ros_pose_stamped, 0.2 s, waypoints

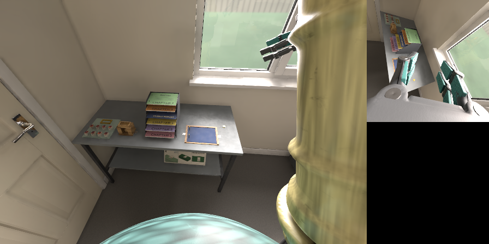R 672 -478 630, 71 42 -57, 64 -72 27, 57. Base. Head -11 43. Camera 132 -17 808, 72 -14 -68, -19 -98 0
pose: {position: {x: 0.6724, y: -0.4776, z: 0.6303}, orientation: {x: -0.804, y: -0.372, z: -0.462, w: 0.045}}
gripper: {position: 0.0569}
base: {forward: 0.0000, left: 0.0000, turn_left: 0.000}
head: {pan: -0.194, tilt: 0.750}

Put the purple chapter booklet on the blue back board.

pose: {position: {x: 0.6825, y: -0.4433, z: 0.5970}, orientation: {x: -0.801, y: -0.312, z: -0.505, w: 0.075}}
gripper: {position: 0.0168}
base: {forward: 0.0006, left: 0.0000, turn_left: 0.000}
